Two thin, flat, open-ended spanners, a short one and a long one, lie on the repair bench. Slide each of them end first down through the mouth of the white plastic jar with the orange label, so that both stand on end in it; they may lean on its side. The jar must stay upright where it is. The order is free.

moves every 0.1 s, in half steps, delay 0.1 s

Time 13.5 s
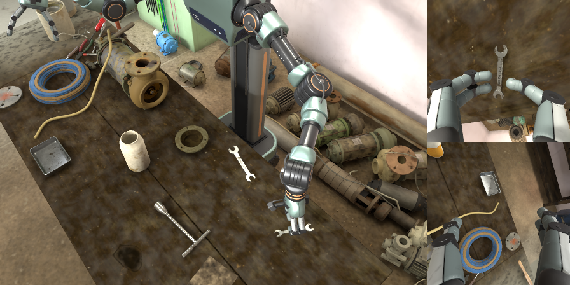C552 R330679517480581445415458469126t500425646i512574647m488574647e386691578 L548766371502598480484520597022t500520630i512482630m488481631e570704459

L500496504
hold
L500496504
L501494507
hold
L501494507
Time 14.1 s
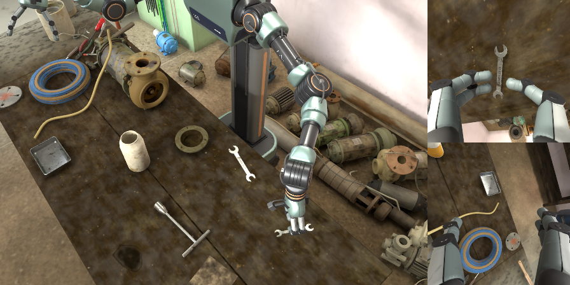C552 R330679517480581445415458469126t500425646i512574647m488574647e386691578 L548766371502598480484520597022t500520630i512482630m488481631e570704459

hold
hold
L505510498504500500500
L509524493511500500500
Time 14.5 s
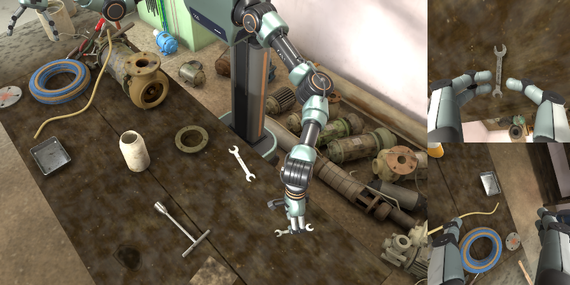C552 R330679518480581445415458469126t500425646i512574647m488574647e386691578 L548766371502598480484520597022t500520630i512482630m488481631e571703459

L504532495515500500500
L501532498515500500500
L499528502
L500520504503500499500
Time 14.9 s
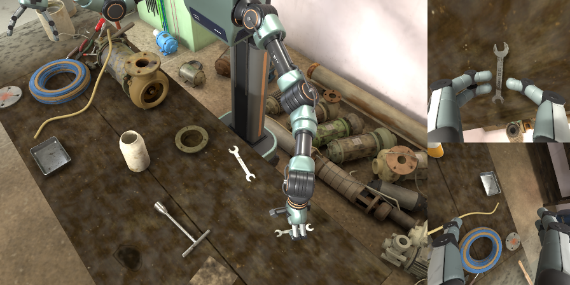C552 R330679517480581445415458469126t500425646i512574647m488574647e386691578 L549772370501599489484511598022t500520630i512482630m488481631e557709455

L502512505
L502508505
hold
L501504503t500500501
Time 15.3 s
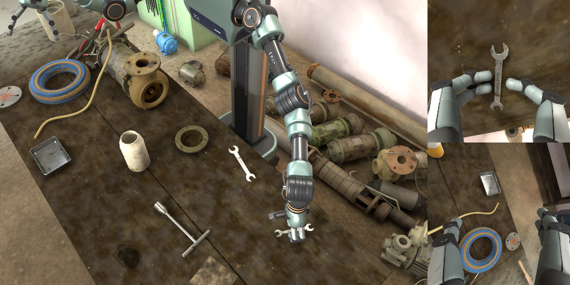C552 R330679518480581445415458469126t500425646i512574647m488574647e386691578 L549776370502600491484509598021t500520629i512482630m488481631e554710454

hold
hold
L501498503t500497501i500504500m500505499
L501494503t500496501i500505500m500505500
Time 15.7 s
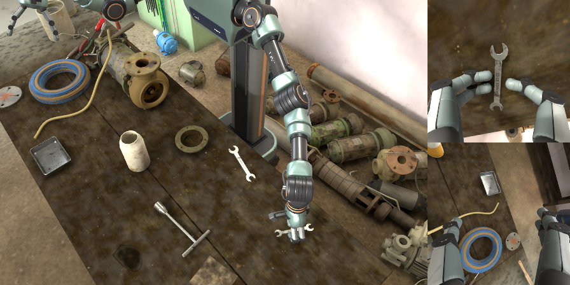C552 R330679518480581445415458469126t500425646i512574647m488574647e386691578 L549776370502600491484509598021t500519628i512482630m488481631e554710454

Lt500496501i500505500m500505500
L501494503t500497500i500505500m500505500
Lt500497500i500505500m500505500
Lt500497500i500505500m500505500
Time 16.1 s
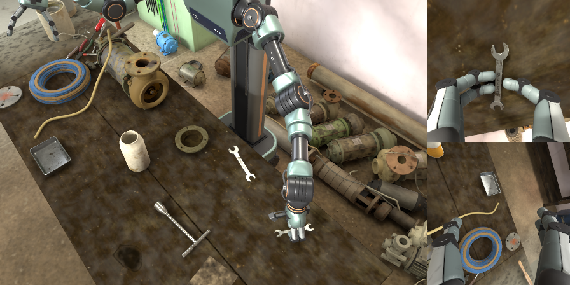C552 R330679517480581445415458469126t500425646i512574647m488574647e386691578 L549775370502600491484509598010t500515629i512488631m488488631e554710455

Lt500496500i500505500m500505500
Lt500496500i500505500m500505500
Lt500500499i500501499m500501499
Lt500497497i500503497m500503497
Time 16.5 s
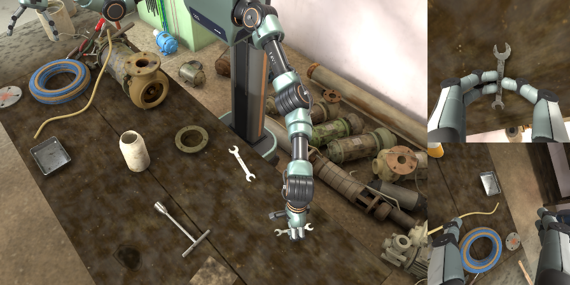C552 R330679518480581445415458469126t500425646i512574647m488574647e386691578 L549775370502600491484509598005t500513631i512491632m488491632e555710455

L500496504t500495495i500504496m500505496
L500490504t500494496i500505497
L501486503t500493496
L500482504
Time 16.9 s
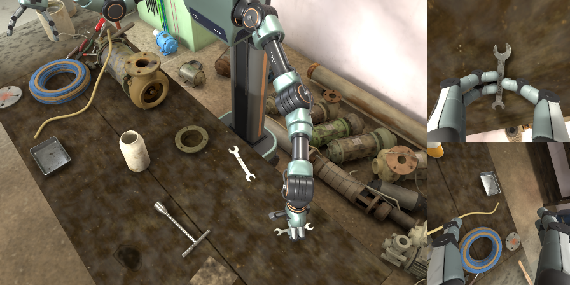C552 R330679517480581445415458469126t500425646i512574647m488574647e386691578 L549775370502600491484509598005t500513629i512491630m488491631e555710455

L500478504
L500476504
L500476504
L500476504
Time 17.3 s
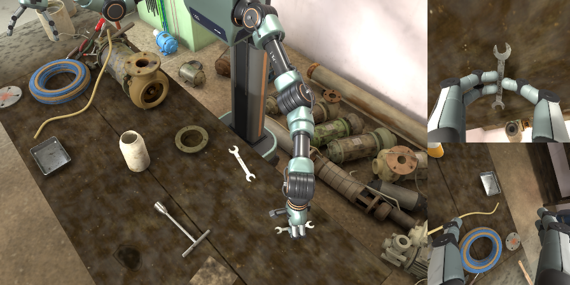C552 R330679517480581445415458469126t500425646i512574647m488574647e386691578 L549771370502600491484509598005t500513630i512491630m488491631e556709455

L500482504
hold
hold
hold
L492480508499502502500
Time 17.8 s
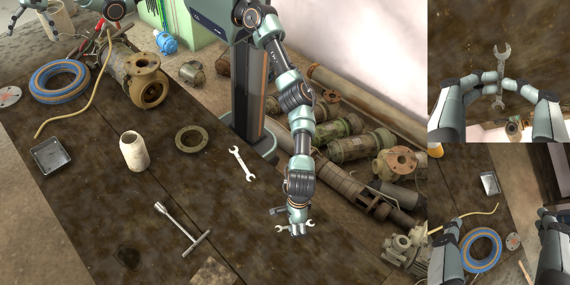C552 R330679518480581445415458469126t500425646i512574647m488574647e386691578 L549768370502600491484509598005t500513630i512491630m488491631e557708455

L485462511
L475442518500500504500
L466432525500500506500
L453424530501502509500
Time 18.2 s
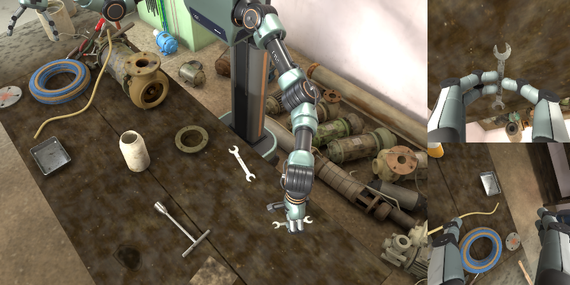C552 R330679517480581445415458469126t500425646i512574647m488574647e386691578 L546762371500600491484509598005t500513630i512491630m488491631e561706455

L440418536501502513500
L431420541500502515500
L425424545499502517500
L422434546500502520500
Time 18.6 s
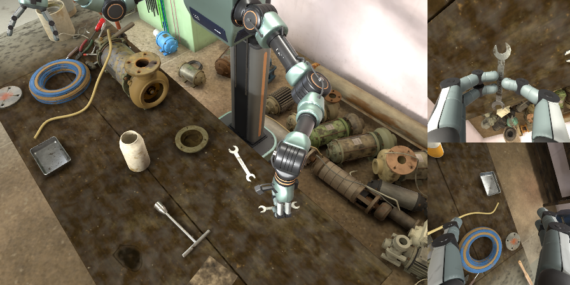C552 R330679517480581445415458469126t500425646i512574647m488574647e386691578 L533746377492599490485508598005t500513630i512491630m488491631e568699456

L420436547500502522500
L418440546499502523500
L418446546501502524500
L415448549500504526500
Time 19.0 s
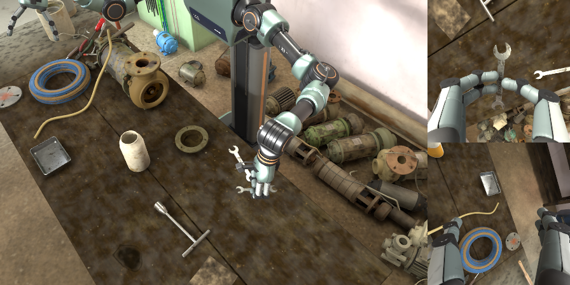C552 R330679517480581445415458469126t500425646i512574647m488574647e386691578 L516733386478597490485507599005t500513630i512491630m488491631e573691457

L412452550500504526500
L412456550500504526500
L413460548499504528500
L410462549498504530500
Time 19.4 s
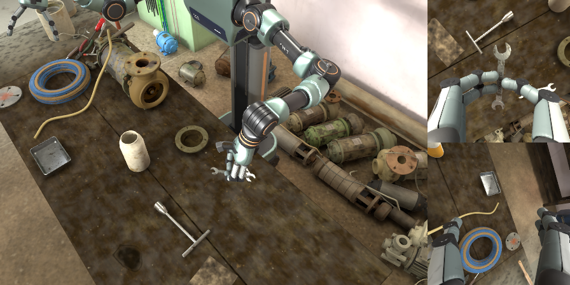C552 R330679518480581445415458469126t500425646i512574647m488574647e386691578 L497723396461592491487504599005t500513630i512491630m488491631e573690457

L409466551500504530500
L411470552500504530500
L409472551500504532500
L409474551500504532500
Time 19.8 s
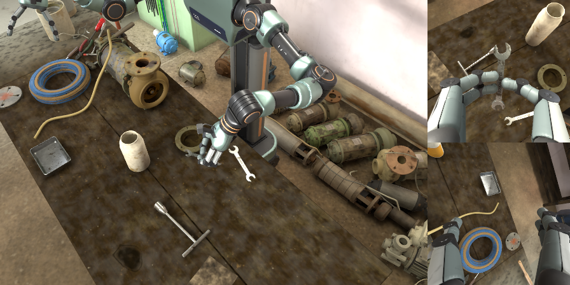C552 R330679518480581445415458469126t500425646i512574647m488574647e386691578 L476716406442581492489502599005t500513630i512491630m488491631e570695456

L407478552499504534500
L407482552499504534500
L405484551499504534500
L405486551498504536500
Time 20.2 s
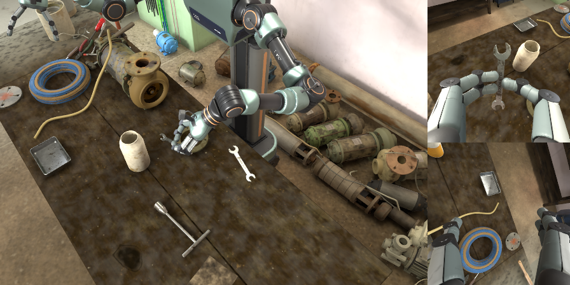C552 R330679517480581445415458469126t500425646i512574647m488574647e386691578 L456711416424565493491501600005t500513630i512491630m488491631e563707456

L404490553498504536500
L404494553500506537500
L404496553499506539500
L405500551499504539500
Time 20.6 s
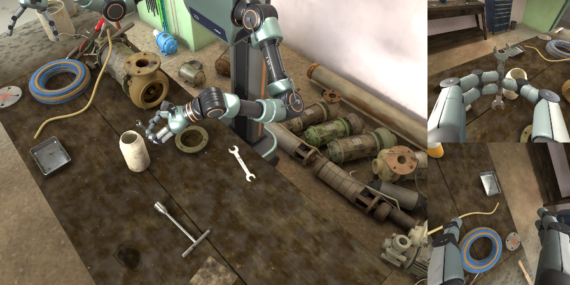C552 R330679517480581445415458469126t500425646i512574647m488574647e386691578 L435709426410543495495500600005t500513630i512491630m488491631e548725461

L407504552499504539500
L421506545500504532500
L437508537498504525500
L454506526499502519500
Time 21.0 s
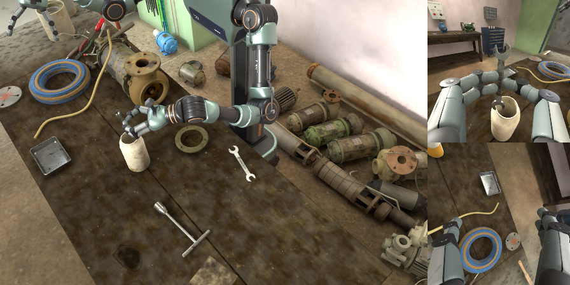C552 R330679518480581445415458469126t500425646i512574647m488574647e386691578 L415710436402518498498499600005t500513630i512491630m488491631e530741473

L471504518500502515500
L485502511
hold
hold
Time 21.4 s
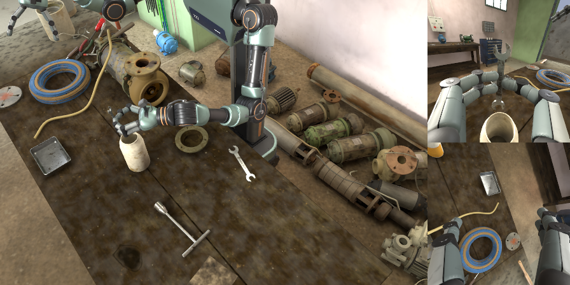C552 R330679518480581445415458469126t500425646i512574647m488574647e386691578 L407711439400507500500500600005t500513630i512491630m488491631e522746480

hold
hold
hold
L504498500
hold
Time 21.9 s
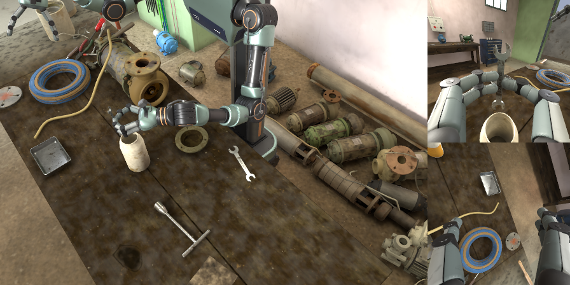C552 R330679518480581445415458469126t500425646i512574647m488574647e386691578 L407711439400507500500500600005t500513630i512491630m488491631e522746480

hold
hold
L513506510
L523514518
L520524515
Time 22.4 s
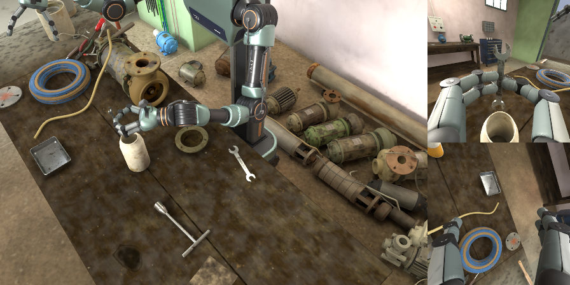C552 R330679518480581445415458469126t500425646i512574647m488574647e386691578 L409711440400507500500500600005t500513630i512491630m488491631e524746480

L510530506
L506538502
L504542502
L504544502
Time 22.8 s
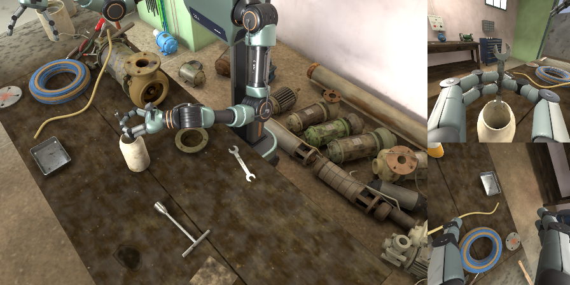C552 R330679518480581445415458469126t500425646i512574647m488574647e386691578 L411718441400507500500500600005t500513630i512491630m488491631e528748483

L506540502
L504528502
L504516502
hold
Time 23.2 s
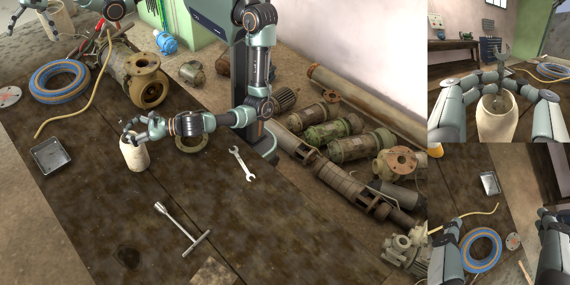C552 R330679518480581445415458469126t500425646i512574647m488574647e386691578 L412727441400507500500500600005t500513630i512491630m488491631e530750486

L501500503
hold
hold
Lt500494496i500504498m500504498
Lt500498499i500501500m500501500
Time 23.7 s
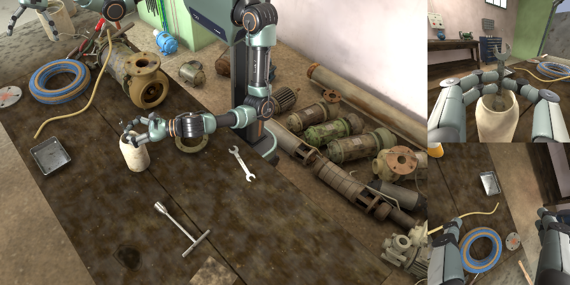C552 R330679518480581445415458469126t500425646i512574647m488574647e386691578 L412728441400507500500500600005t500513630i512491630m488491631e531750487

Lt500501500i500499500m500499500
Lt500503500i500498500m500498500
Lt500504500i500496500m500496500
Lt500509500i500489500m500489500
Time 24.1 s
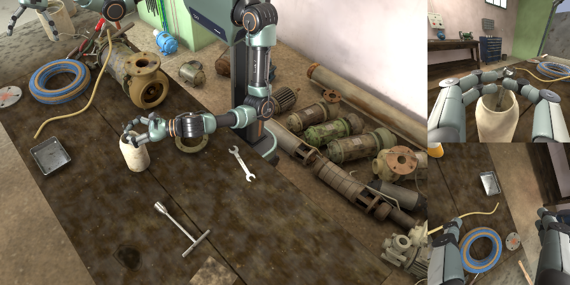C552 R330679518480581445415458469126t500425646i512574647m488574647e386691578 L412728441400507500500500600008t500515630i512490631m488490631e531750487

Lt500507500m500489500
Li500492500m500492500
hold
hold
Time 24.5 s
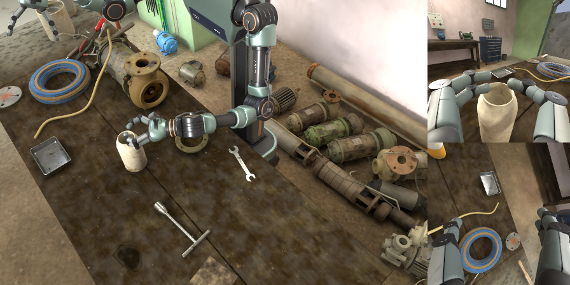C552 R330679518480581445415458469126t500425646i512574647m488574647e386691578 L412728441400507500500500600025t500522629i512480631m488480631e531750487

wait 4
R501494503 L502494501
R501484503e500486500 L502484501e496486500
R503470503e500472500 L501468503e496470500
R503456503e500458500 L501456503e496460500
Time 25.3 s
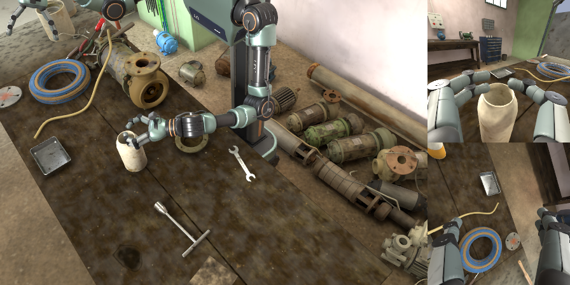C552 R330678518480581445415458469126t500425646i512574647m488574647e386690578 L412727441400507500500500600027t500523630i512479631m488479631e531749486

R503446503e499448497 L501446503e494456498
R502446501e499448497 L501446503e494456498
R502452501e501454498 L502452501e496458500
R501458503e500458500 L502458501e497458501
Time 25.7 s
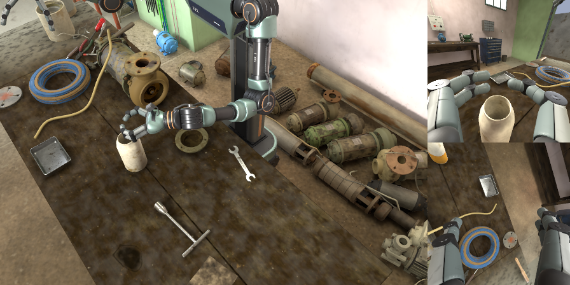C552 R330668518480581445415458469126t500425646i512574647m488574647e386680578 L412716441400507500500500600027t500523630i512479631m488479631e530740486

R501458503e500458500 L501456503e497458501
R503456503e500456500 L501454503e497458501
R503454503e500456500 L501454503e496458500
R503458503e500460500 L501460503e497460501
